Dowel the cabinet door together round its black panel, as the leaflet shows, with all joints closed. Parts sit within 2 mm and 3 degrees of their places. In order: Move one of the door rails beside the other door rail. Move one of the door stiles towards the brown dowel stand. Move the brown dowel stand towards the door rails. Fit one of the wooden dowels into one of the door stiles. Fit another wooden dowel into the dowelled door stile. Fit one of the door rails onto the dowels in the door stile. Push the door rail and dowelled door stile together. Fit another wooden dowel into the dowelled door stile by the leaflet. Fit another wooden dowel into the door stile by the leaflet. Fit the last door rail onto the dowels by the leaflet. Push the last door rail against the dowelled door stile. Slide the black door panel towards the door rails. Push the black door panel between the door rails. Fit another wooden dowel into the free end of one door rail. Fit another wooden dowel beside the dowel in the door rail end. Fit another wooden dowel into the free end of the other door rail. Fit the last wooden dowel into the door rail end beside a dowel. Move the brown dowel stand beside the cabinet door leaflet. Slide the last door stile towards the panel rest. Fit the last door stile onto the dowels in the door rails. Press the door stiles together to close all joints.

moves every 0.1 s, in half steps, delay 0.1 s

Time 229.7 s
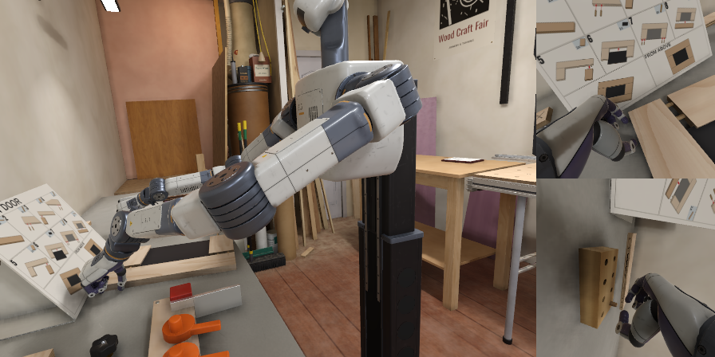C510 R343582524448557564422500437007t518531606i518562608m506543574r490540566l479539559e465539524 L390592409493594533598500519019t515477624i515430625m506457574r490460566l478461560e486526354

R502524499
R500518500
R500510500
R500504500
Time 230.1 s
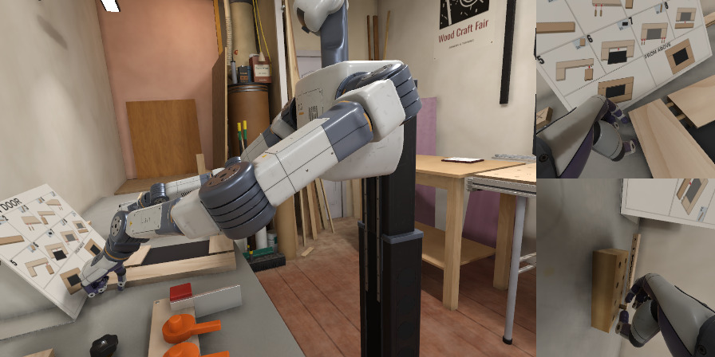C510 R343586524448557564422500437007t518531606i518562608m506543574r490540566l479539559e465540522 L390592409493594533598500519019t515477624i515430625m506457574r490460566l478461560e486526354

hold
Rt500504500i500495500
hold
Ri501495500
Rt500503500i501495500
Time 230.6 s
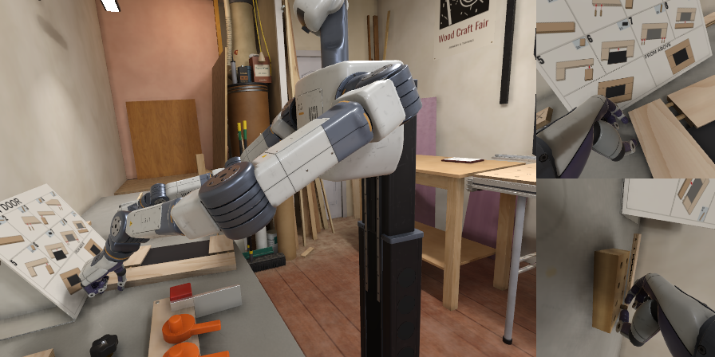C510 R343586524448557564422500437002t518534606i518558608m506543574r490540566l479539559e465540522 L391592409493594533598500519019t515477624i515430625m506457574r490460566l478461560e486526354

Ri501495500
Ri500495500
Rt500502500i500498500
Rt500500499i500498498
